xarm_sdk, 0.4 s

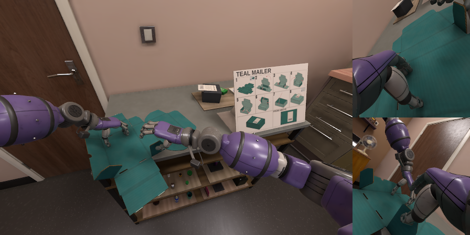R 505 -7 926, 37 57 -73, 40 62 68, 62, tips 15 9 124, 21 85 125, 4 86 125, -13 87 122. L 619 141 857, 1 0 -100, -57 82 0, 71, tips 15 -4 125, 21 -90 125, 4 -89 125, -12 -92 122. Base. Head -14 40. Camera 171 -21 1312, 74 -19 -64, -25 -97 0
right.set_servo_cartesian([505.2, -6.6, 925.6, 137.3, 0.2, 147.0])
right.set_gripper_position(546)
right.move_thumb(14.9, 8.8, 124.4)
right.move_index(20.8, 85.2, 125.3)
right.move_middle(4.3, 85.7, 125.1)
right.move_ring(-12.6, 86.5, 121.7)
left.set_servo_cartesian([619.1, 140.8, 857.1, -179.9, 0.7, -145.4])
left.set_gripper_position(627)
left.move_thumb(15.4, -3.8, 124.9)
left.move_index(21.0, -90.1, 125.3)
left.move_middle(4.4, -89.0, 125.0)
left.move_ring(-12.5, -91.7, 121.6)
base.move(0.0, 0.0, 0.0)
head.move(-14.3, 40.0)

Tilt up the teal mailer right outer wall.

right.set_servo_cartesian([460.0, -20.3, 893.7, 132.9, 0.2, 154.3])
right.set_gripper_position(551)
right.move_thumb(15.0, 8.1, 124.4)
right.move_index(20.9, 85.3, 125.3)
right.move_middle(3.8, 85.9, 125.8)
right.move_ring(-12.5, 86.8, 121.7)
left.set_servo_cartesian([616.6, 142.1, 848.7, -179.9, 0.4, -145.6])
left.set_gripper_position(626)
left.move_thumb(15.4, -4.8, 123.9)
left.move_index(21.0, -89.1, 125.3)
left.move_middle(4.3, -90.5, 125.7)
left.move_ring(-12.5, -91.5, 121.6)
base.move(0.0, -0.1, 0.0)
